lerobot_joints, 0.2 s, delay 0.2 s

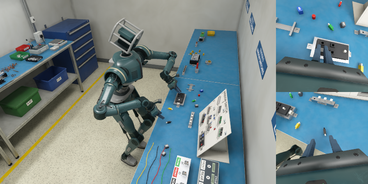R joints 56 76 -70 131 -114 48 16, 418 -210 85, 46 42 -78, 67 -74 0, 47. L joints 68 47 -92 132 -156 89 94, 440 161 58, 67 7 -74, 12 -99 1, 11. Torso joints 396. Base. Camera 822 -1228 1101, -41 70 -59, 89 46 -6
{"right_j1.pos": 56.1, "right_j2.pos": 76.4, "right_j3.pos": -69.6, "right_j4.pos": 131.0, "right_j5.pos": -113.8, "right_j6.pos": 48.0, "right_j7.pos": 15.6, "right_grip.pos": 43, "left_j1.pos": 68.0, "left_j2.pos": 47.0, "left_j3.pos": -91.8, "left_j4.pos": 131.6, "left_j5.pos": -155.6, "left_j6.pos": 88.8, "left_j7.pos": 94.2, "left_grip.pos": 10, "t1.pos": 396.2, "forward.pos": 0.0, "left.pos": 0.0, "turn_left.pos": 0.0}

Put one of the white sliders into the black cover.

{"right_j1.pos": 56.1, "right_j2.pos": 76.4, "right_j3.pos": -69.6, "right_j4.pos": 131.0, "right_j5.pos": -113.8, "right_j6.pos": 48.0, "right_j7.pos": 15.6, "right_grip.pos": 43, "left_j1.pos": 68.1, "left_j2.pos": 47.0, "left_j3.pos": -91.6, "left_j4.pos": 131.8, "left_j5.pos": -155.4, "left_j6.pos": 89.1, "left_j7.pos": 94.2, "left_grip.pos": 24, "t1.pos": 396.1, "forward.pos": 0.0, "left.pos": -0.1, "turn_left.pos": 0.0}
